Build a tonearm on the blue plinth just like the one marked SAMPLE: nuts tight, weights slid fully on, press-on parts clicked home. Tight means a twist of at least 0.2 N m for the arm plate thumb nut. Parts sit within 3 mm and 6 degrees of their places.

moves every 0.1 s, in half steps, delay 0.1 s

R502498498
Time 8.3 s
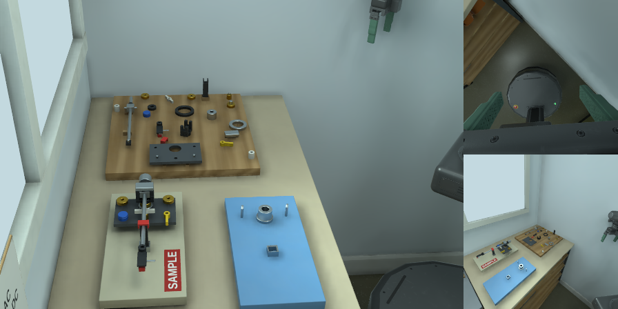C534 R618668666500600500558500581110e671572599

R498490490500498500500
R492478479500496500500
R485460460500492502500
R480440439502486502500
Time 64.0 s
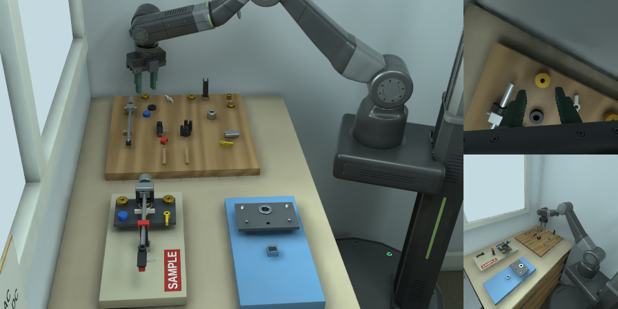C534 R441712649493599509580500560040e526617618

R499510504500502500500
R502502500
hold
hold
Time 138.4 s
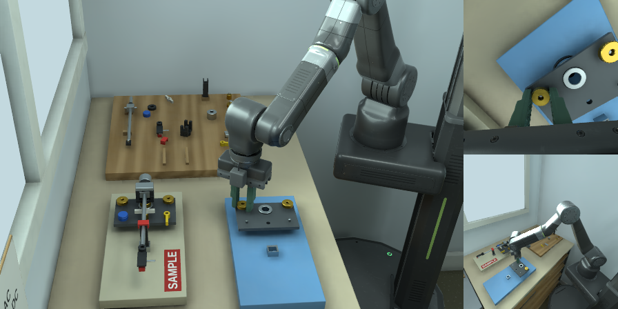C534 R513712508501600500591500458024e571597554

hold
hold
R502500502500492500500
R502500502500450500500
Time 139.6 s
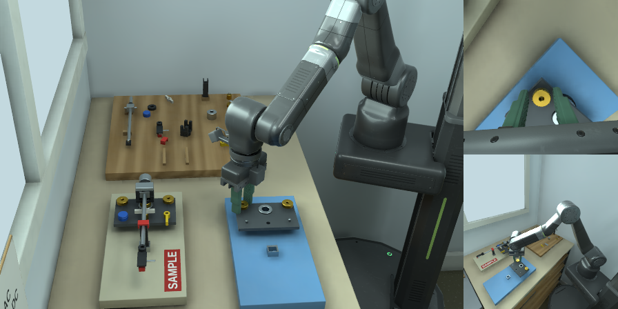C534 R513712508500600500551500586034e571596554

R502498500500382500500
R502498502500380500500
R502498502500380500500
R500498502500382500500
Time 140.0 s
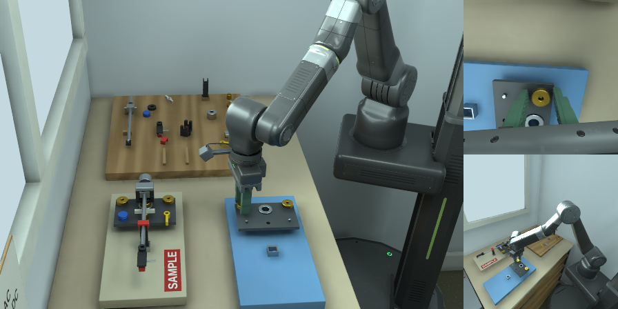C534 R513712508500600500464500593034e571596554

R500498502500382500500
R502500502500382500500
R502500500500382500500
R502498500500382500500
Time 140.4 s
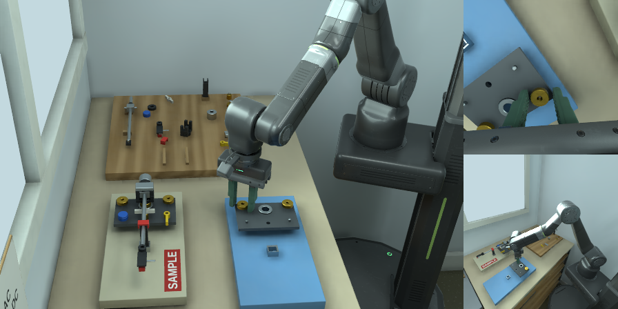C534 R513712508500600500405500531034e571596554

R502498502500382500500
R502498502500382500500
R502498502500382500500
R502498500500382500500
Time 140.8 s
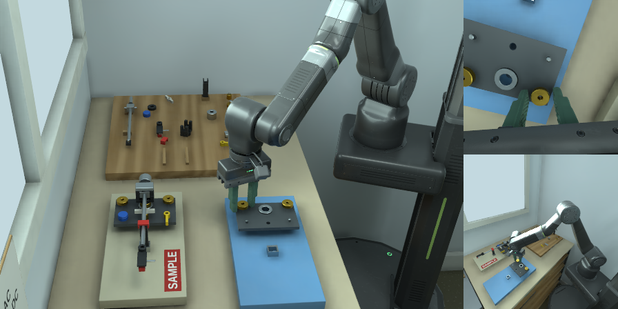C534 R513712508500600500416500446034e571596554

R502500500500380500500
R500500502500380500500
R500498502500382500500
R502498502498382500500
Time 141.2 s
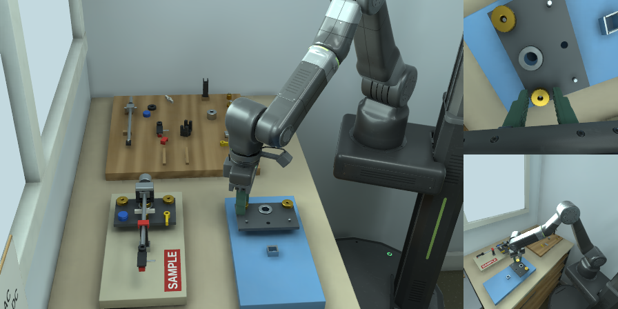C534 R513712508500600500490500400034e571597554

R502498502498390500466
R502498502500432500500
R502498500500476500500
hold
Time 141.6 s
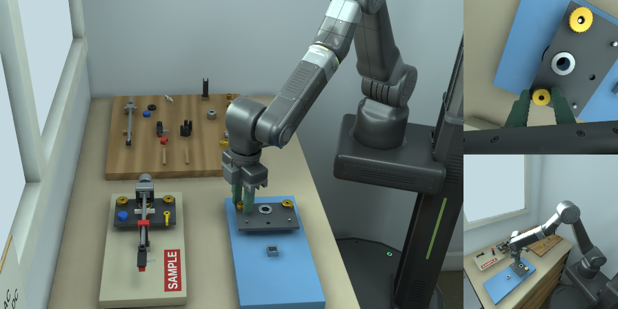C534 R513712508500600500559500420025e571596554

R500498502500508500500
R500498502500550500500
R500498502500594502500
R500498502500614502500
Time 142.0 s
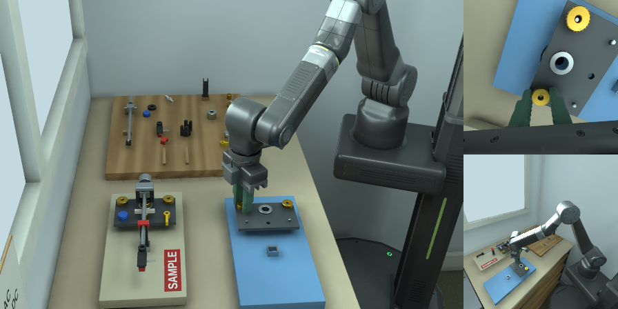C534 R513712508500600500539500408024e571596554

R500498502500618500500
R500498502500618500500
R500498502500618502500
R500498500500620502500
